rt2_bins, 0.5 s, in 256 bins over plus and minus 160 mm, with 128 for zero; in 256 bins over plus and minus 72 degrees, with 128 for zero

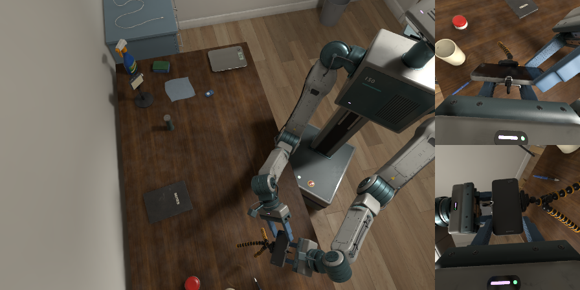R 750 -79 260, 46 72 -51, 9 -62 -78, 59. L 793 -52 240, 11 -61 -78, -97 -23 5, 42. Camera 951 -228 1264, -35 -23 -91, -54 84 -1

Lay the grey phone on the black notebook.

0 128 126 134 104 122 130 142 128 128 128 128 128 128 180
